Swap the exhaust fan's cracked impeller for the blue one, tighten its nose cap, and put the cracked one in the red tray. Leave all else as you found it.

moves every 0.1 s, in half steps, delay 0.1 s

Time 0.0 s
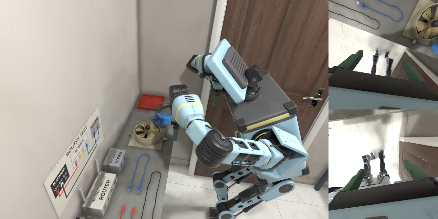C535 R579665514499600500502500600110e558641582 L521673449500600500502500600110e548628378

hold
B502502501
B507506505
B514512509
B520518513
B526524517
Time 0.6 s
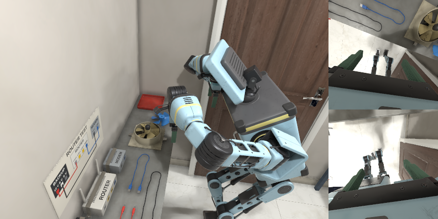C535 R574665510499600500501500600110e554641578 L518673444499600500500500600110e547628375

B531528520
B535532523
B537534524
B538535525
B538535526
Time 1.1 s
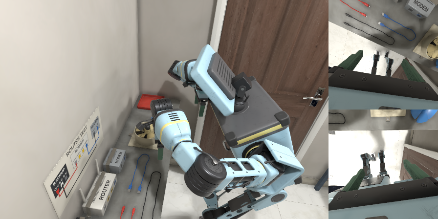C535 R552665487499600500492500600110e528641555 L502673416500600500492500600110e537628352

B537534525
B535533524
B532530521
B528525519
B522520515
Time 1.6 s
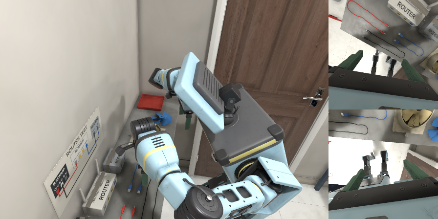C535 R531665460499600500483500599110e500641525 L487673386500600500483500599110e528628324

B516515511
B510509506
hold
hold
hold
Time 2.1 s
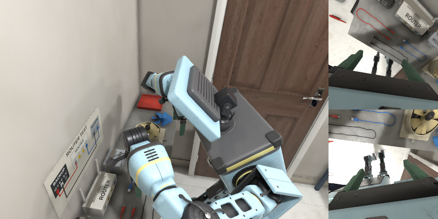C535 R525665452499600500480500598110e490641513 L483673376500600500480500598110e526628313

hold
hold
hold
hold
R499500503500504500496
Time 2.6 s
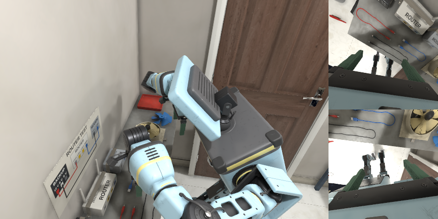C535 R526665452499600500480500598110e491641514 L484673376500600500480500598110e526628313

R491500512500526500500e526478538
R483500523501552497490e550462571
R476500534501572497500e552478577
R472502540500584500493e548496566
R466502542501594502500e547504562
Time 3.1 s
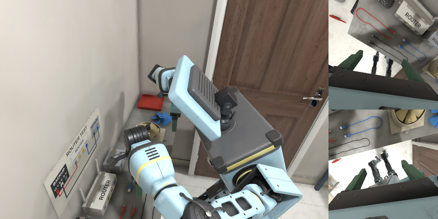C535 R522665458501600500524500597093e499636526 L484673376500600500480500598110e526628313

R464502542501598502493e545510556
R467504544500600500500e543516551
R467506544503600501493e542512547
R465506544503600501500
R465508544503600501493
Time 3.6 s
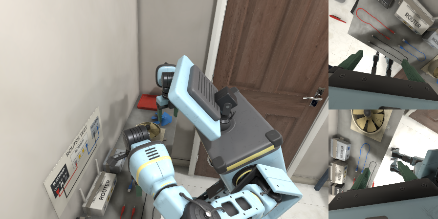C535 R512666470500600500593500537078e511639541 L484673376499600500480500598110e526628313

R467510544503600501500
R467510544501600502493
R467512544501600502500e535518528
R468514543503600501493e531514523
R468516541503600501500e529516522
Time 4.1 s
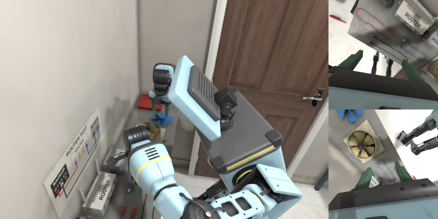C535 R503669482500600500583500445058e521644549 L484673376499600500480500598110e526628313

R468518541501600502493e527518518
R468522541501600502500e525522517
R470524540502600499500e524516515
R471526538502600499500e522516514
R472530535501600502500
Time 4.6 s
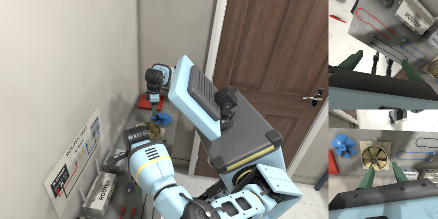C535 R494675494501600500502500400050e529649554 L484673376500600500480500598110e526628313

R474536535501600502500
R475538532503600501500
R478542527503600501500
R483546523503600501500
R486548520503600501500
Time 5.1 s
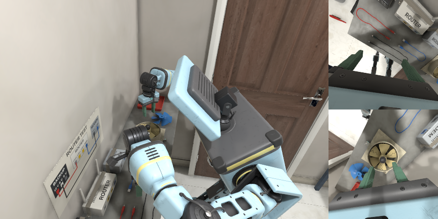C535 R487686502500600500419500442050e534654557 L484673376500600500480500598110e526628313

R489550517501600502500
R493550511501594502500
R496548506500586500500
R499538503500564500500
R501528502501542502500
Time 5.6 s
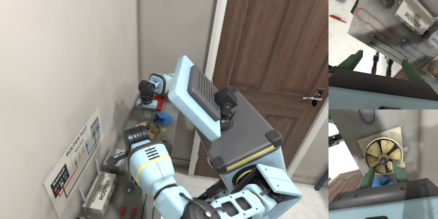C535 R485699506501600500403501525050e538658559 L484673376500600500480500598110e526628313

R500520500501520502500
R500514500500506500500
R500510500
R500506500
hold
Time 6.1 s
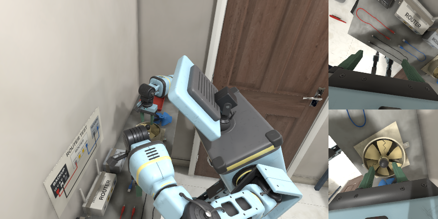C535 R485704506500600500408500539050e539659559 L484673376500600500480500598110e526628313

R500502500
hold
hold
hold
R504516505
R506532511
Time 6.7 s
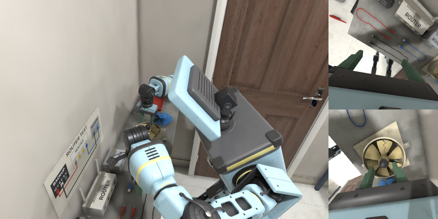C535 R485704506500600500408500538050e539659559 L484673376500600500480500598110e526628313

R503538509
R501536504
R502532499
R502528499500500500470
R500516500
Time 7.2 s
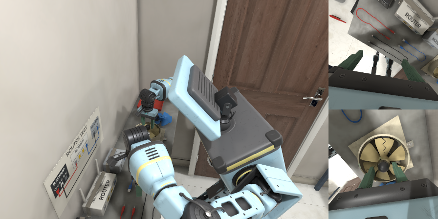C535 R485713507500600500408500538050e541660560 L484673376500600500480500598110e526628313

hold
hold
hold
hold
R502500499500450500500
R502500499497402499500
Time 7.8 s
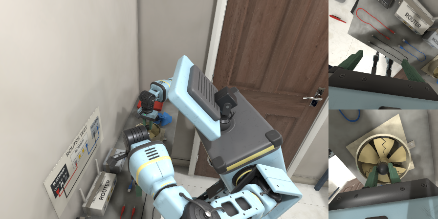C535 R485715507500600500408500539029e541660560 L484673376500600500480500598110e526628313

R502500499497386499500
R504500499499386498500
R504500499499384498500
R504500499499384498500
R504500499499384498500
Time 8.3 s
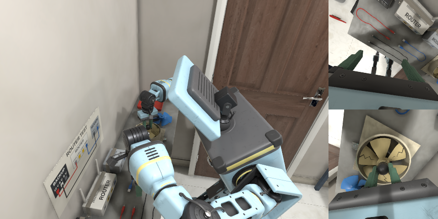C535 R485715507499600500418500442029e541660560 L484673376500600500480500598110e526628313

R504500501499386498500
R504500501499384498500
R504500501499384498500
R504500501499386496500
R504500501499384496500
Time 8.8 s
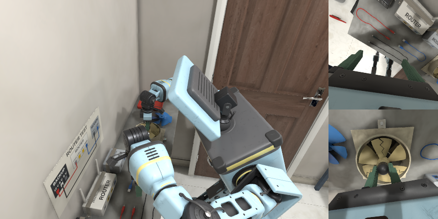C535 R485715507499600500514500401029e541660560 L484673376500600500480500598110e526628313

R504500501499384498500
R504500501499384498500
R505500502499386498500
R503500503499386498500
R503500503499384496500
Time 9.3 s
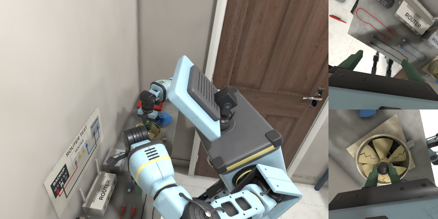C535 R485715507499600500594501467029e541660560 L484673376500600500480500598110e526628313

R503500503499386496500
R503500503501386497500
R503500503501386497500
R503500501501386497500
R503500501501384497500
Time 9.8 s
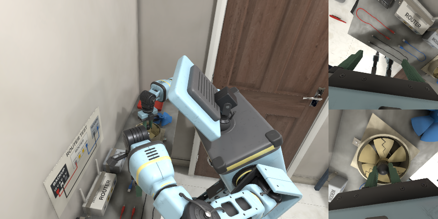C535 R485715507499600500573501568029e541660560 L484673376500600500480500598110e526628313

R503500501501384497500
R503500501501386497500
R503500501501386497500
R503500501499394498500
R503500501499436498500
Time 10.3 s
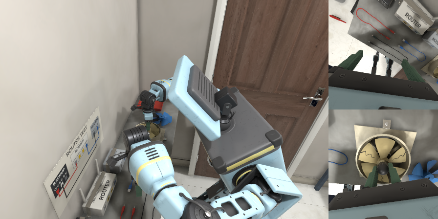C535 R485715507499600500483500599029e541660560 L484673376500600500480500598110e526628313

R503500501501478497500
hold
hold
R503500501500550500513
R503500501500598500500
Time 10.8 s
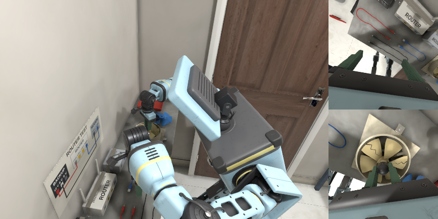C535 R485715507500600500445500584029e541660560 L484673376500600500480500598110e526628313

R502500499502614499500
R500500500502614499500
R498500501501614502500
R500500500501614502500
R500498500500614500500
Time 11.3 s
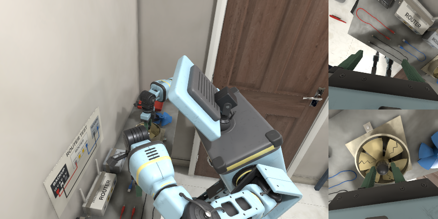C535 R485715508500600500543500590042e541660560 L484673376500600500480500598110e526628313

R500500500500612500500
R500500500502614499500
R500500500503614501500
R500500500501614502500
R500500500501614502500
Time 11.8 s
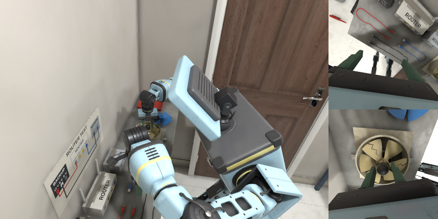C535 R485715508500600501600500503042e541660560 L484673376500600500480500598110e526628313

R500500500500614500500
R499500498500612500500
R500500500503614501500
R500500500503614501500
R500500500500614500500
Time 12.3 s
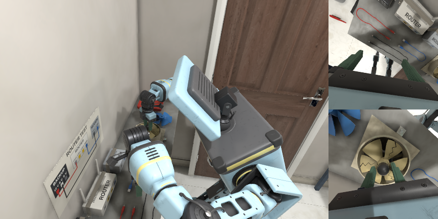C535 R485715508500600500549500413042e541660560 L484673376500600500480500598110e526628313

R500500500500614500500
R500500500503614501500
R500500500503614501500
R500500500500614500500
R500500500500614500500
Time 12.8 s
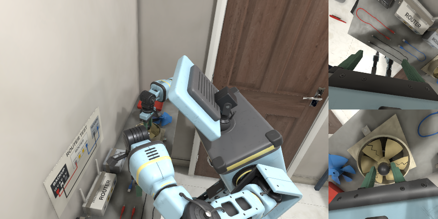C535 R485715508500600501445501416042e541660560 L484673376500600500480500598110e526628313

R500500500500614500500
R500500500503612501500
R500500500503612501500
R500500500500598500478
R500500500500518500500
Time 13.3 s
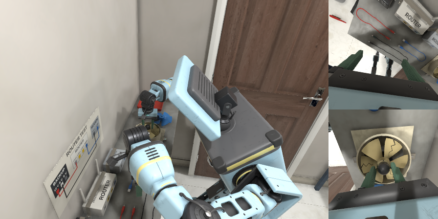C535 R485715508500600501401500510042e541660560 L484673376500600500480500598110e526628313

R500500500500432500500
R502500499499392498500
R504500499499384498500
R504500499499382498500
R504500499499382496500
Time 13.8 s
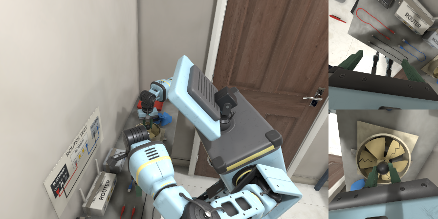C535 R485715508499600501408499462030e541660560 L484673376500600500480500598110e526628313

R504500499499384496500
R506500498499384498500
R506500500499384498500
R506500500499384498500
R506500500499384498500
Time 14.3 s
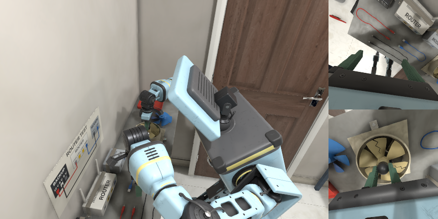C535 R485715507499600500492500400029e541660560 L484673376500600500480500598110e526628313

R504500501499384498500
R505500502499384496500
R505500502501384496500
R505500502501384497500
R505500502499384498500
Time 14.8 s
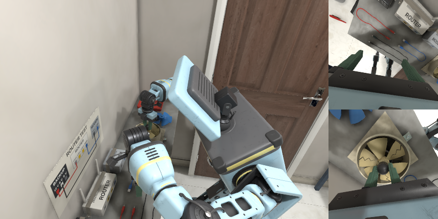C535 R485715507499600500585501447029e541660560 L484673376500600500480500598110e526628313

R503500503499382498500
R503500503499382498500
R503500503501384497500
R501500504501384497500
R501500504501384497500
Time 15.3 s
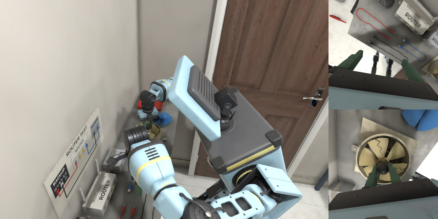C535 R485715507499600500586501551029e541660560 L484673376500600500480500598110e526628313

R501500504501386497500
R501500502501386497500
R501500502501386497500
R501500502499386498500
R500500500499394498500
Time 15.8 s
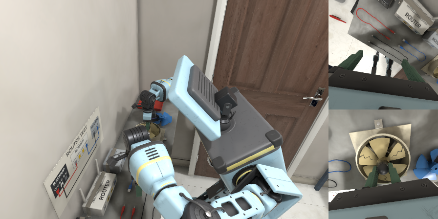C535 R485715507500600500494500600029e541660560 L484673376500600500480500598110e526628313

R500500500499434498500
R500500500500478500500
hold
hold
R500500500500548500513
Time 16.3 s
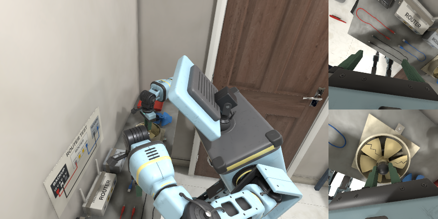C535 R485715508500600501446499584029e541660560 L484673376500600500480500598110e526628313

R500500500500598500500
R500500500500612500500
R500500500500614500500
R500500500503614501500
R500500500503614501500
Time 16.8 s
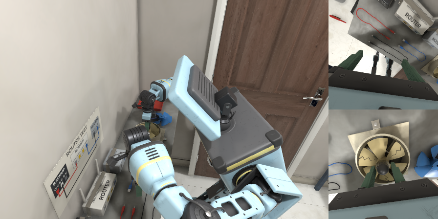C535 R485715508500600500523500597042e541660560 L484673376500600500480500598110e526628313

R500500500500614500500
R500500500500614500500
R500500500501614502500
R500500500501614502500
R500500500500614500500
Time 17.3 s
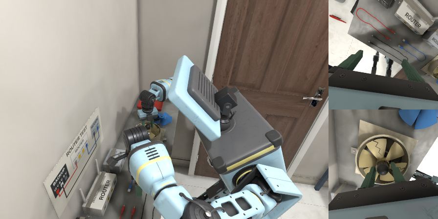C535 R485715508500600500594500535042e541660560 L484673376500600500480500598110e526628313

R500500500502612499500
R500500500502614499500
R500500500501614502500
R500500500501614502500
R502500499502614499500
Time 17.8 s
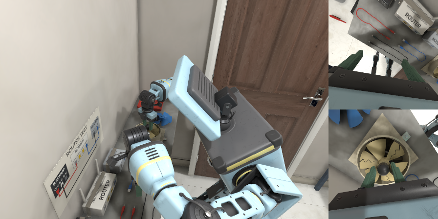C535 R485715508500600500567500425042e541659560 L484673376500600500480500598110e526628313

R500500500502614499500
R500500500501614502500
R500500500501614502500
R500500500502614499500
R500500500502612499500
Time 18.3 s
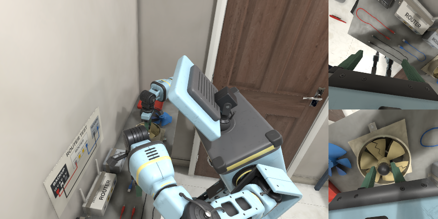C535 R485715508500600500464500407042e541659560 L484673376500600500480500598110e526628313

R500500500501612502500
R500500500501614502500
R500500500500614500500
R500500500502614499500
R500500500502598499478
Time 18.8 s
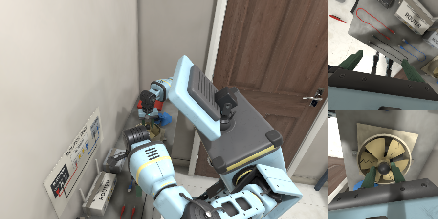C535 R485715508500600500401500488042e541659560 L484673376500600500480500598110e526628313

R500500500500518500500
R500500500500430500500
R502500499499392498500
R502500499497384499500
R504500499499384498500
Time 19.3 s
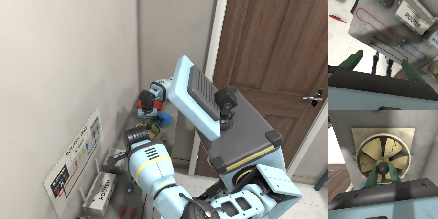C535 R485715508500600501402500482030e541660560 L484673376500600500480500598110e526628313

R504500499499384498500
R504500499499382498500
R504500499499384498500
R504500501499384498500
R504500501499384498500
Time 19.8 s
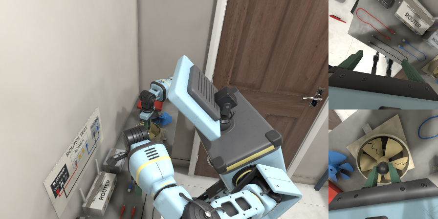C535 R485715507499600501470500404030e541659560 L484673376500600500480500598110e526628313

R504500501499384498500
R504498501499384496500
R505498502501384496500
R505498502499382498500
R505498502499384498500
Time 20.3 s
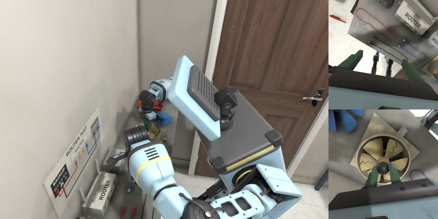C535 R485715507499600501571501430030e541660560 L484673376500600500480500598110e526628313

R503500503499384498500
R503500503499384498500
R503500503501384497500
R503500503501384497500
R503500503501386497500
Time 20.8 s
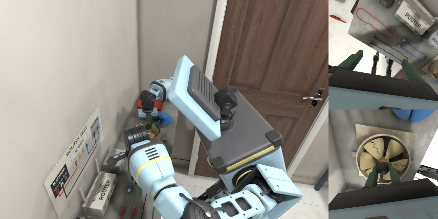C535 R485715507499600500595501531030e541659560 L484673376500600500480500598110e526628313

R501500504501386497500
R501500502501384497500
R501500502501386497500
R501500502501386497500
R501500502499386498500
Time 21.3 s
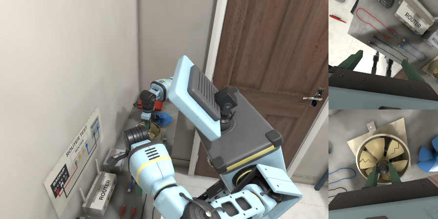C535 R485714507499600500516500599030e541659560 L484673376500600500480500598110e526628313

R500500500499392498500
R500500500500434500500
R500500500500478500500
hold
hold
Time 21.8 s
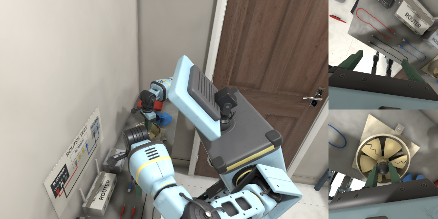C535 R485714508500600501446499584030e541659560 L484673376500600500480500598110e526628313

R500500500500550500512
R500500500500598500500
R500500500500612500500
R500498500502612499500
R500498500502614499500
